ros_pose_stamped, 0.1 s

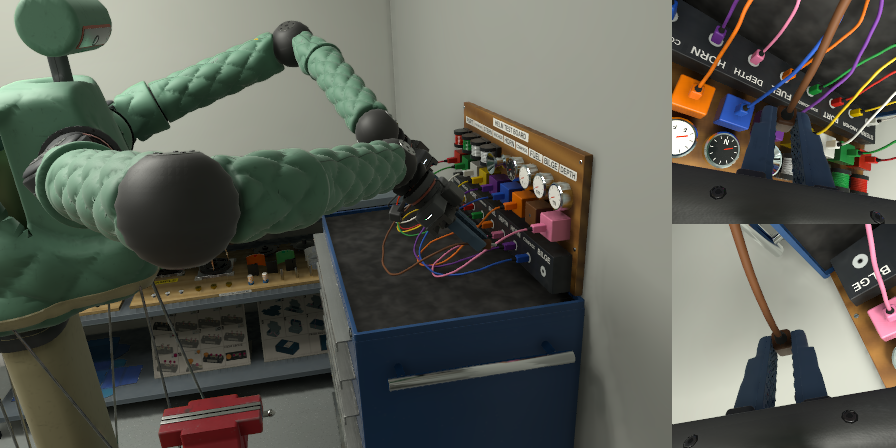R 751 -474 177, 63 -31 -71, 57 81 15, 14. L 795 -209 198, 67 17 -72, -28 96 -4, 14. Camera 293 -1282 587, 22 90 -37, 96 -28 -10
right_pose: {position: {x: 0.7514, y: -0.4739, z: 0.1769}, orientation: {x: 0.304, y: 0.874, z: -0.048, w: 0.377}}
right_gripper: {position: 0.0138}
left_pose: {position: {x: 0.7954, y: -0.2092, z: 0.1985}, orientation: {x: -0.137, y: 0.917, z: 0.036, w: 0.373}}
left_gripper: {position: 0.0138}

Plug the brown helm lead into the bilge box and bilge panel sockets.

right_pose: {position: {x: 0.7771, y: -0.4756, z: 0.1637}, orientation: {x: 0.239, y: 0.893, z: -0.005, w: 0.382}}
right_gripper: {position: 0.0000}
left_pose: {position: {x: 0.8132, y: -0.2615, z: 0.1926}, orientation: {x: -0.068, y: 0.924, z: -0.002, w: 0.375}}
left_gripper: {position: 0.0000}
